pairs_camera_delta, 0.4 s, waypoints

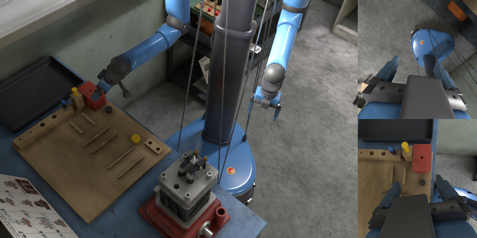R -315 -120 1508, -47 31 83, 49 -69 54, 94. L 342 -23 1502, -2 63 78, -93 -29 21, 94. Base. Camera 2040, 2 -63 -78

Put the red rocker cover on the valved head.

R: position x=-50 y=-20 z=+62 rotation rx=-0.4 ry=+4.3 rz=+9.8 | L: position x=+0 y=+0 z=+0 rotation rx=+0.0 ry=+0.1 rz=+0.0
